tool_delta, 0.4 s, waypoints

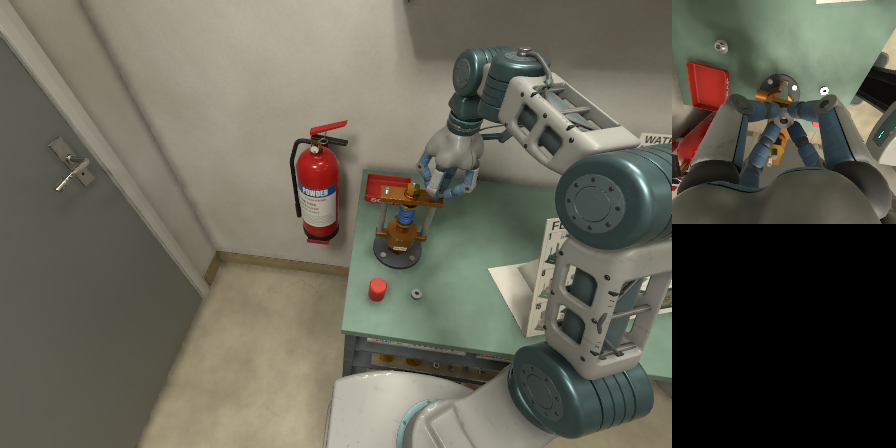R 236 486 497, 0 100 0, -63 0 -78, 20, tips 0 -20 156, 20 0 157, 0 20 157, -20 0 157. Base. Camera 1559, 0 78 63, 100 0 0

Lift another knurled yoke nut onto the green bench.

R516516490500500502485t500512495i481500490m500480489r520500490 B500500500
